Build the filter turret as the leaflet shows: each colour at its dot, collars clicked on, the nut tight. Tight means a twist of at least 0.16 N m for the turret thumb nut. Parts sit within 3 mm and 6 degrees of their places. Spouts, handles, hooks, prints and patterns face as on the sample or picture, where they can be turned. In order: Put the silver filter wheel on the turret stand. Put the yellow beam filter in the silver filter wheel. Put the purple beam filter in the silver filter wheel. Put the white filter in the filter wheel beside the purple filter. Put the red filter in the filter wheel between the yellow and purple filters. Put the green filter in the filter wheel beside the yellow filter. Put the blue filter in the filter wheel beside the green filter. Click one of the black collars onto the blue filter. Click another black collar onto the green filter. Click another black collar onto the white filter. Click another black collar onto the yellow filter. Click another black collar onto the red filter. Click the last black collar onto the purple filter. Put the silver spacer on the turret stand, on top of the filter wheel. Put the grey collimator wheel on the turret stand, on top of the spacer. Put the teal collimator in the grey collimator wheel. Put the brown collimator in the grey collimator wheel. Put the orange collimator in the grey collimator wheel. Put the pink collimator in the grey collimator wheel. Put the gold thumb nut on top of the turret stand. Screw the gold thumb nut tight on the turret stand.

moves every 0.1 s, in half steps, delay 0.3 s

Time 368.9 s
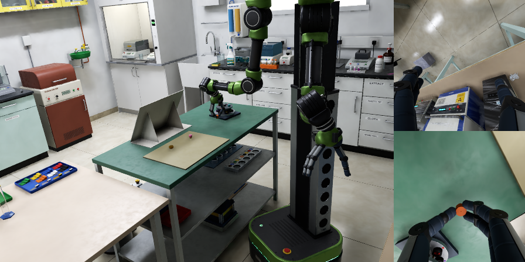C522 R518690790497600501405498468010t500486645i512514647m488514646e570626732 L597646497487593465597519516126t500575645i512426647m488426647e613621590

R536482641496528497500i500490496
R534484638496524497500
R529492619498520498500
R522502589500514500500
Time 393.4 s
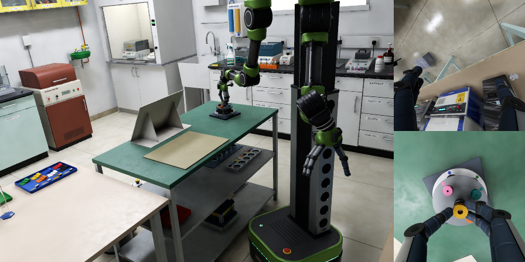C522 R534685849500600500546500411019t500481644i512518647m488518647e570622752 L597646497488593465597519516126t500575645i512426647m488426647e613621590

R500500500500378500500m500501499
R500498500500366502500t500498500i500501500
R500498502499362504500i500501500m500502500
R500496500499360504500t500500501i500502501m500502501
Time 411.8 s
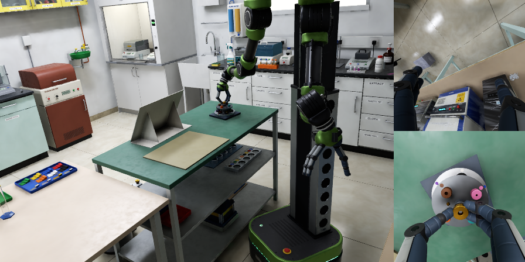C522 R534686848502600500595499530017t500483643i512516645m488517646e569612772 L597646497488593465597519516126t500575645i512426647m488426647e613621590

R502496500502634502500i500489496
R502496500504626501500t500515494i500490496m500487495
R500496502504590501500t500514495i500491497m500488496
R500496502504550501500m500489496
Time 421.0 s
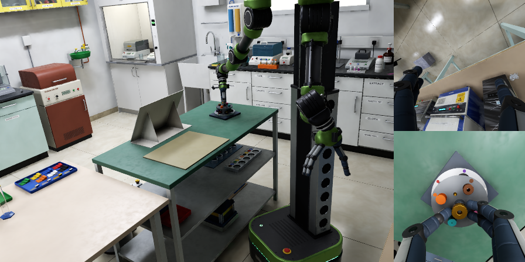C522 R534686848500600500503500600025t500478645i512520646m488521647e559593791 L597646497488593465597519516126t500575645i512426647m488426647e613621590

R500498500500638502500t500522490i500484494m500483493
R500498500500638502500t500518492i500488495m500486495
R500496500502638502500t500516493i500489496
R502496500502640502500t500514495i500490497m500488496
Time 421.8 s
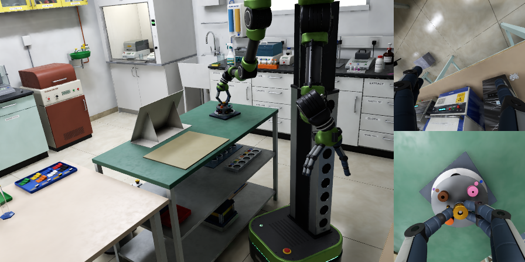C522 R534686848502600500600498507017t500482644i512516646m488517646e570614769 L597646497488593465597519516126t500575645i512426647m488426647e613621590

R502498502504630503500t500509497i500494498m500492497
R500496502504578503500t500504499i500497499m500496499
R500498500502498500500t500500499i500500499m500501500
R498498500500430500500t500498500i500501500m500501500
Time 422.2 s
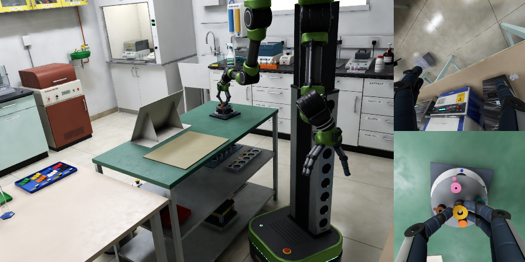C522 R534686849501600499575498434018t500481644i512516646m488517646e571620757 L597646497488593465597519516126t500575645i512426647m488426647e613621590

R500498500500392500500t500497500i500502500m500502500
R500498500500378502500i500502500m500502500
R500498500500374502500m500502500
R500498500500374502500
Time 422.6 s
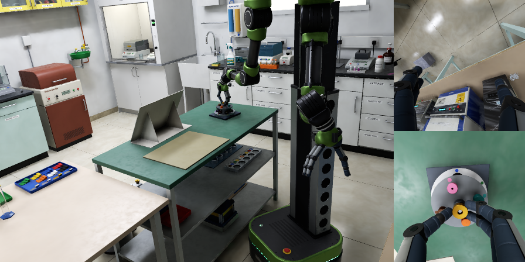C522 R534686848501600499575499434022t500480644i512519646m488519646e571621754 L597646497488593465597519516126t500575645i512426647m488426647e613621590

R500498500500374502500i500502500m500502500
R500498498499374504500t500499500m500502500
R502498498500374502500t500499501
R502498498498374502500t500499501i500502501
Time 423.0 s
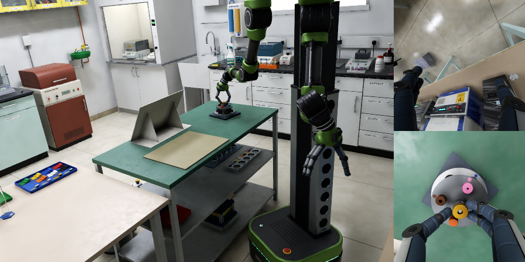C522 R534686848502600500600498499025t500478645i512520646m488521647e571617764 L597646497488593465597519516126t500575645i512426647m488426647e613621590

R502496498498374502500t500499501i500501501m500499500
R500496498498424502500t500501500i500500501
R500496498498502502500t500509497i500493498m500493498
R500498500500570500500t500504500i500496500m500496500
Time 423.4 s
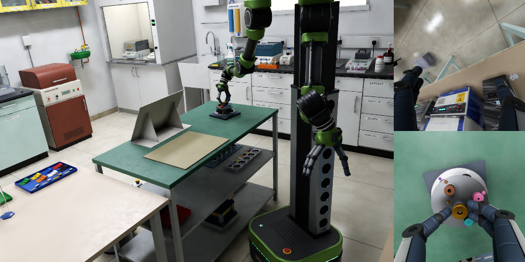C522 R534686848501600501576499566028t500477645i512522646m488522647e568608777 L597646497488593465597519516126t500575645i512426647m488426647e613621590

R502498498500608500500t500508498i500493498m500493499
R502498500500622500500t500516494i500488496m500488496
R502498500500626502500t500522489i500484493m500483493
R502498502502626502500t500518492i500488495m500486494
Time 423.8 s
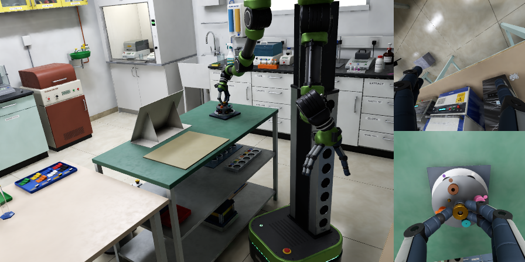C522 R534686848501600500576499565021t500480645i512518646m488519646e566605780 L597646497488593465597519516126t500575645i512426647m488426647e613621590

R502498500502626502500t500516494i500488496m500487495
R502496500502626502500t500514495i500489497m500488496
R502496500502626500500t500513495i500490497
R502498500502626500500t500513495m500489496
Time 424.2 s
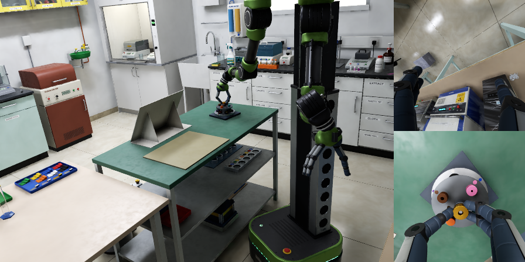C522 R534686849501600499600499500017t500483644i512516645m488518646e570615768 L597646497488593465597519516126t500575645i512426647m488426647e613621590

R502498500502626500500t500512496i500491497m500490497
R502496500504602501500t500511496i500492497m500491497
R500496502504562501500
R500496502504528501500t500510497i500493498
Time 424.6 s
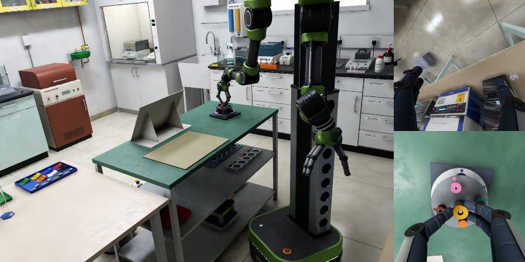C522 R534686849501600498575498433018t500482644i512516646m488518646e571620757 L597646497488593465597519516126t500575645i512426647m488426647e613621590

Ri500493498m500492498
Rt500509497
R500498500t500508497i500493498
R500498500500490500500t500505498i500496498m500494498
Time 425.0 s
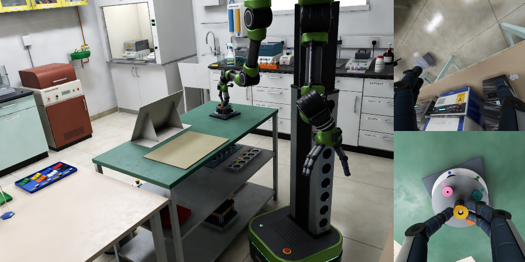C522 R534686849500600500546500411018t500482644i512517646m488518646e570621752 L597646497488593465597519516126t500575645i512426647m488426647e613621590

R500498498500454500500t500501500i500499500m500498500
R500498498498416500500t500499500i500501500m500501500
R500498498498386500500t500498500i500502500m500503500
R500500500500370500500t500497500i500503500m500504500
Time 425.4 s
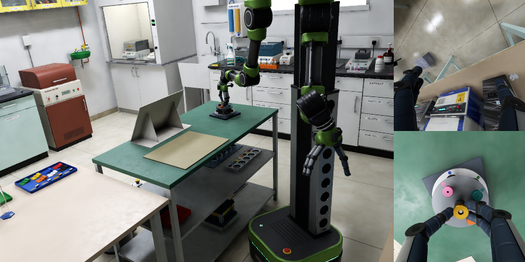C522 R534686849500600500548500412019t500482645i512518646m488519647e571622752 L597646497488593465597519516126t500575645i512426647m488426647e613621590

R500500500500362502500i500503500
R500498500501360504500m500502500
R500496500499358504500t500498500i500502500
R500496500499364504500m500501500
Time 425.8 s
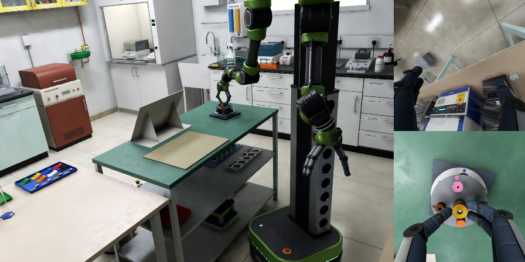C522 R534686848502600499586498449024t500479645i512520646m488521647e571620757 L597646497488593465597519516126t500575645i512426647m488426647e613621590

R500496500500400502500t500498500
R500496498500444502500i500501500
hold
R502498498
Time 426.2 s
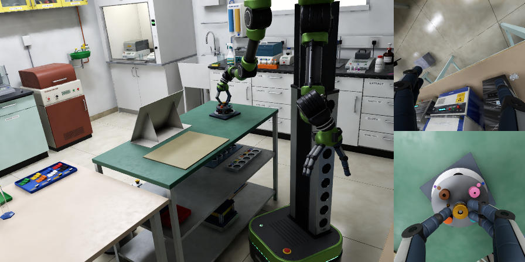C522 R534686848501600500594499535029t500477645i512523647m488523647e570613770 L597646497488593465597519516126t500575645i512426647m488426647e613621590

hold
Rt500502500i500497500m500496500
Rt500510500i500490500m500495500
Ri500493500m500495500
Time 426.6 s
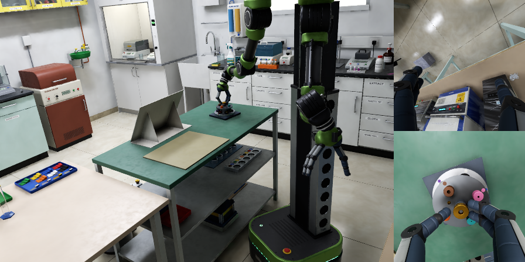C522 R534686848500600500587500549030t500476645i512523647m488523647e568610775 L597646497488593465597519516126t500575645i512426647m488426647e613621590

Rt500504500i500495500m500498500
Rt500503499i500496499m500496499
Rt500514493i500487495m500487495
Rt500524488i500479491m500479492
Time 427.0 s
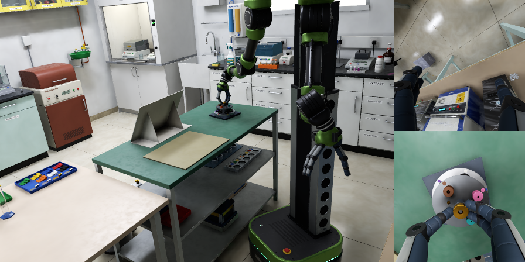C522 R534686848500600500587500549020t500482646i512518647m488520647e568610775 L597646497488593465597519516126t500575645i512426647m488426647e613621590

Rt500527485i500477489m500477490
Ri500477490
R502498500500514500500t500526487
R502498500500528500500t500525487
R502498500500540502500
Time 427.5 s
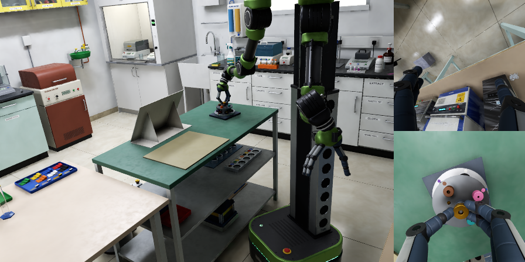C522 R534686848500600500587500549016t500484644i512517646m488518646e568610775 L597646497488593465597519516126t500575645i512426647m488426647e613621590

R502498500500546502500
R502498500500548502500
R502498500500550500500
R502498500500548500500
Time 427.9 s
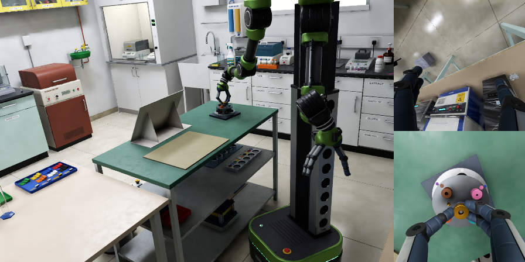C522 R534686848500600500594500535016t500484644i512517646m488518646e569611773 L597646497488593465597519516126t500575645i512426647m488426647e613621590

R502498500500548500500
R502498500500548502500
R502498500502548502500
R502498500502534502500
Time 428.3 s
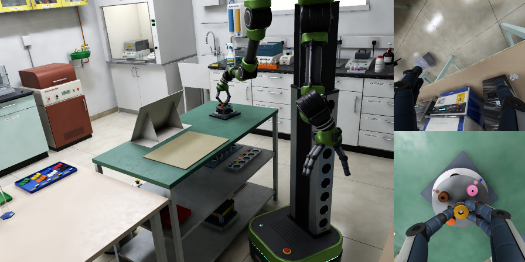C522 R534686848501600500600499507016t500484644i512517646m488518646e570615768 L597646497488593465597519516126t500575645i512426647m488426647e613621590

hold
R502496500500508500500
hold
hold
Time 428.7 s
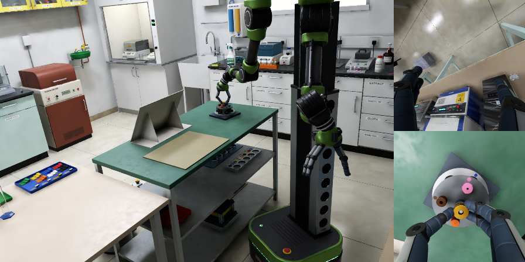C522 R534686849500600500599500483016t500484644i512517646m488518646e571617763 L597646497488593465597519516126t500575645i512426647m488426647e613621590

hold
R502498498500512500500
R502498500500526500500
R502498500500536500500
R502498500502540502500
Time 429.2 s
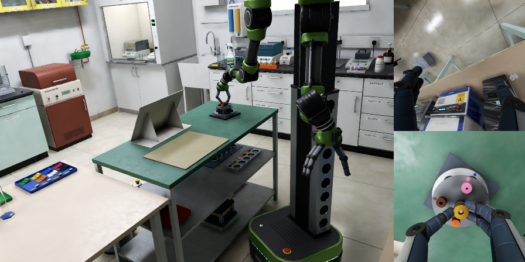C522 R534686849500600500598500481016t500484644i512517646m488518646e571617763 L597646497488593465597519516126t500575645i512426647m488426647e613621590

R502498500502530502500
hold
hold
hold
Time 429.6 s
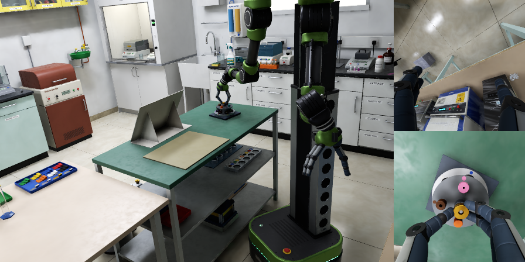C522 R534686849501600500594499465016t500484644i512517646m488518646e571619760 L597646497488593465597519516126t500575645i512426647m488426647e613621590

R502498498500500500500
hold
R502498500500508500500
R502498500500522500500
R502496500500536500500
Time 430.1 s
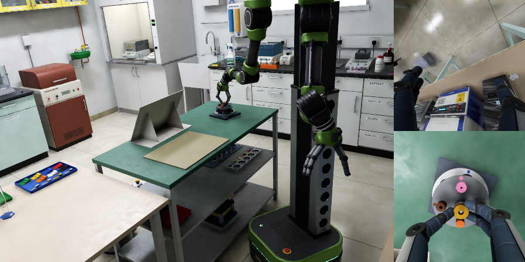C522 R534686849500600500591500458016t500484644i512517646m488518646e571619759 L597646497488593465597519516126t500575645i512426647m488426647e613621590

R502496500500544500500
R502498500502548502500
R502498500502550502500
R502496500502540500500
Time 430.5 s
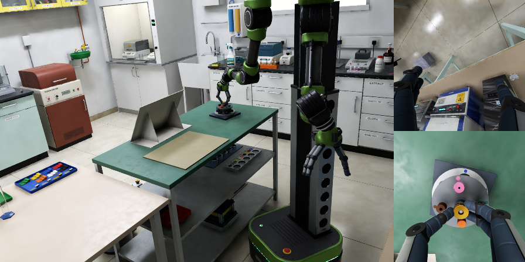C522 R534686849501600500585499447016t500484644i512517646m488518646e571620758 L597646497488593465597519516126t500575645i512426647m488426647e613621590

R500496500500526500500
hold
hold
hold
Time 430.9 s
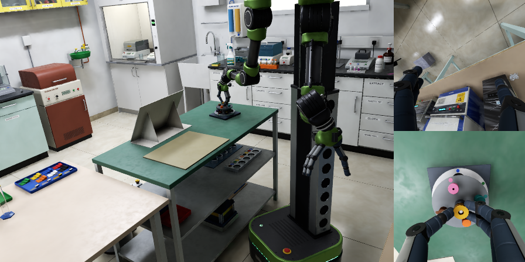C522 R534686849500600500568500427016t500484644i512517646m488518646e571621754 L597646497488593465597519516126t500575645i512426647m488426647e613621590

hold
R502498500502512500500
R502498500502526500500
R502498500502536500500
R500496500500538500500
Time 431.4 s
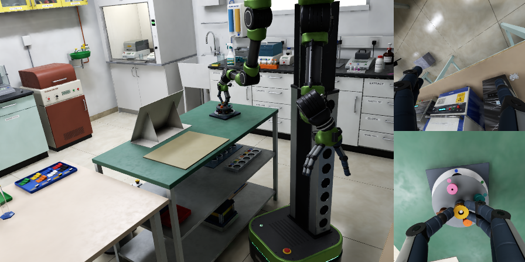C522 R534686849500600499566499425016t500484644i512517646m488518646e571621754 L597646497488593465597519516126t500575645i512426647m488426647e613621590

R500496500500528500500
hold
hold
hold
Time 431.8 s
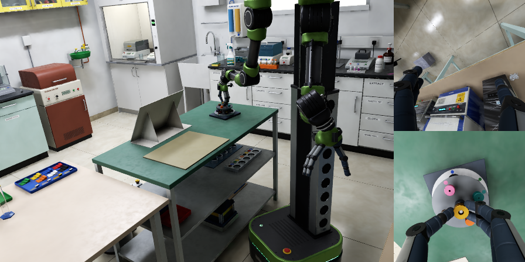C522 R534686849501600500552500415016t500484644i512517646m488518646e571621753 L597646497488593465597519516126t500575645i512426647m488426647e613621590

R500498500502502502500
hold
hold
R500496500500500500500
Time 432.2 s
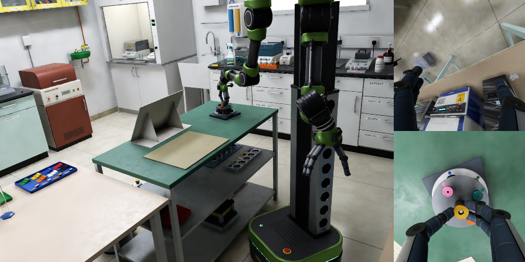C522 R534686849501600500547499411016t500484644i512517646m488518646e570621753 L597646497488593465597519516126t500575645i512426647m488426647e613621590

Rt500524488i500476489m500477490
hold
hold
R500498498500460500500t500513495i500488496m500488496
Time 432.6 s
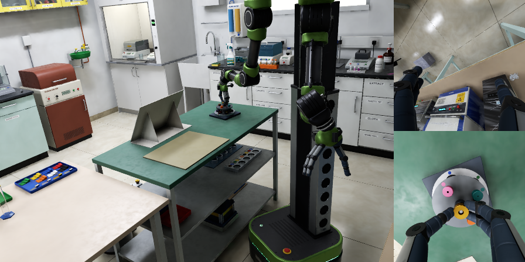C522 R534686849500600500546500411016t500484644i512517646m488518646e570621752 L597646497488593465597519516126t500575645i512426647m488426647e613621590

R500498498500418500500t500501500i500499500m500499500
R500498498500384500500t500499500i500501500m500502500
R500498498500370502500t500498500i500503500m500503500
R500498498500362502500t500498499i500504500m500504500
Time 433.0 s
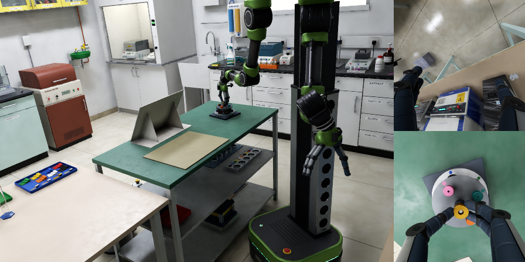C522 R534686849501600500555499416017t500483644i512517646m488518646e570621753 L597646497488593465597519516126t500575645i512426647m488426647e613621590

R500498498499360504500
R500498500499360504500t500499499
R500498500499362504500
R500496500499396504500i500501500
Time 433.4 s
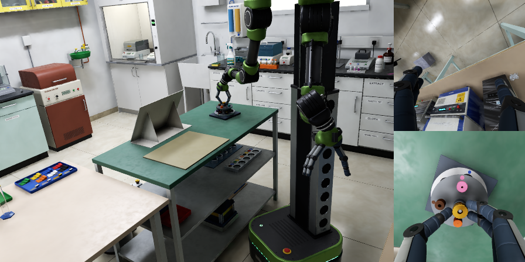C522 R534686848502600500597498475025t500479645i512521647m488521646e571619760 L597646497488593465597519516126t500575645i512426647m488426647e613621590

R500496500498440502500t500498501i500501500
Ri500501500
R502498498500492500500t500498501i500501500m500501500
Rt500498501
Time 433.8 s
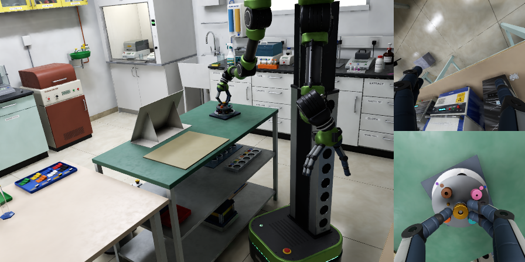C522 R534686848500600500590500544027t500478644i512522647m488523647e569611773 L597646497488593465597519516126t500575645i512426647m488426647e613621590

Rt500501501i500497500m500498500
Rt500510501i500494500m500490500
Rt500505500
Rt500506500i500494500m500495500
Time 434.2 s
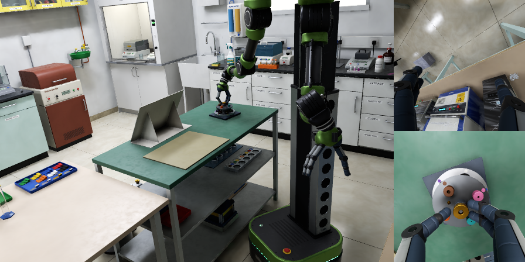C522 R534686848500600500587500549030t500476645i512523647m488523647e568610775 L597646497488593465597519516126t500575645i512426647m488426647e613621590

Rt500504499i500497499m500497499
Rt500516494i500490496m500488496
Rt500525487i500482492m500480491
Rt500521490i500485494m500483493
Ri500485494m500483493
R502498500500512500500t500520491m500482493
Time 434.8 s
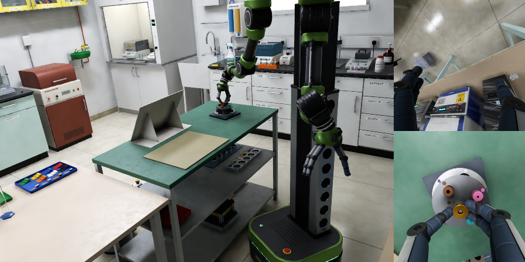C522 R534686848500600500587500549018t500482646i512518647m488518647e568610775 L597646497488593465597519516126t500575645i512426647m488426647e613621590

R502498500500528500500
R502498500500540500500
R502498500500546500500
R502498502500548502500
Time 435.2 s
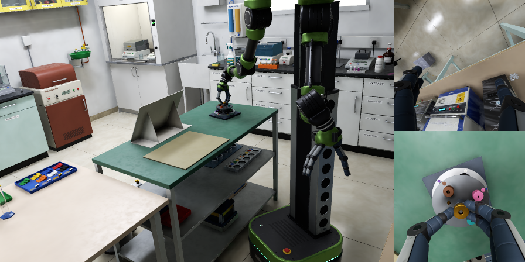C522 R534686848500600500589500546016t500484645i512517646m488518647e568610775 L597646497488593465597519516126t500575645i512426647m488426647e613621590

R502498500500550502500
R502498500500550502500
R502498500500548500500
R502498500502548500500
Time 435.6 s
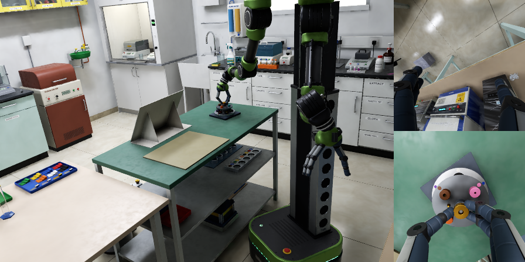C522 R534686848501600500598500522016t500484645i512517646m488518647e570613771 L597646497488593465597519516126t500575645i512426647m488426647e613621590

R502498500502548500500t500523489i500482493m500480492
R502498500502536500500t500525487i500480491m500478490
Rt500528485i500478490m500475489
hold
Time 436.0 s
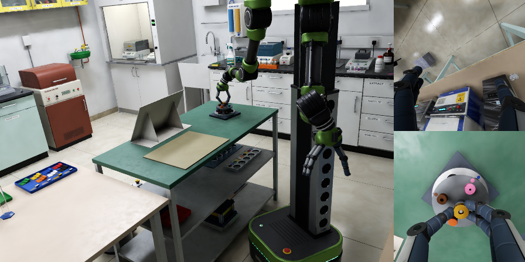C522 R534686848500600500600500494016t500484645i512517646m488518647e571616766 L597646497488593465597519516126t500575645i512426647m488426647e613621590

R502496500500504502500
hold
hold
R502498500500514500500
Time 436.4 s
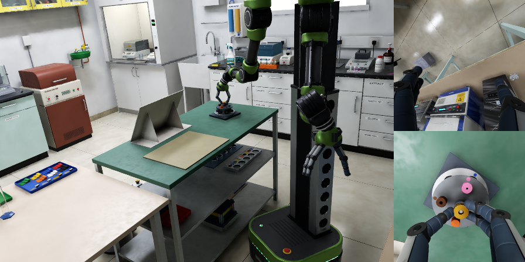C522 R534686849501600500598499482016t500484645i512517646m488518647e571617763 L597646497488593465597519516126t500575645i512426647m488426647e613621590

R502498500500528500500
R502498500500538500500
R502496500502540500500
R502496500502530500500
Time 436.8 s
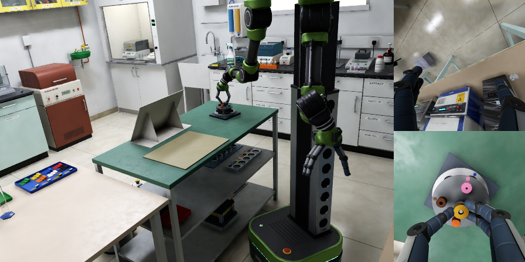C522 R534686849500600500598500479016t500484645i512517646m488518647e571617762 L597646497488593465597519516126t500575645i512426647m488426647e613621590

hold
hold
hold
hold
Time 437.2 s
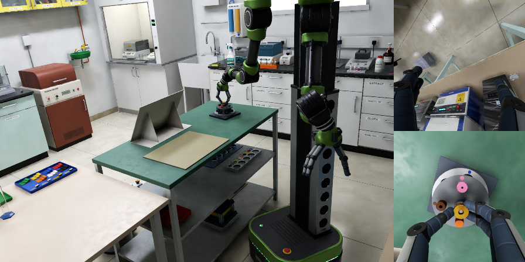C522 R534686849500600500592500461016t500484645i512517646m488518647e571619759 L597646497488593465597519516126t500575645i512426647m488426647e613621590

hold
hold
R502496498
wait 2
R502496498500518502500
R502496498500534502500
R502496498500546500500
R502496498500548500500
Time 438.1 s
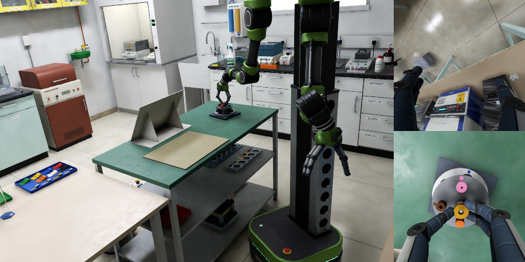C522 R534686849500600500591500459016t500484645i512517646m488518647e571619759 L597646497488593465597519516126t500575645i512426647m488426647e613621590

R502496498500550500500
R501496496500548502500t500527486i500480492m500473488
R499496496500536502500i500483492m500472487
hold
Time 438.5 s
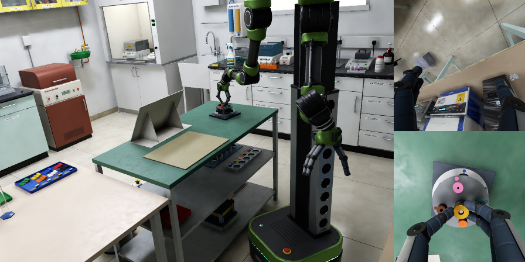C522 R534686849500600500583500445016t500484645i512516646m488519647e571620756 L597646497488593465597519516126t500575645i512426647m488426647e613621590

hold
hold
Ri500485493m500470486
R497496493500502500500
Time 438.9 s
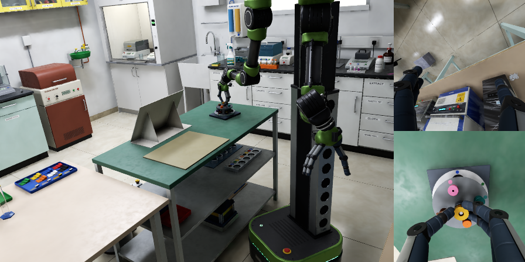C522 R535686850500600500568500426015t500484645i512513645m488520647e571621754 L597646497487593465597519516126t500575645i512426647m488426647e613621590

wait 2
R497496493500516500500
R497496493500530500500
R497496493500540500500
R497496493500540500500
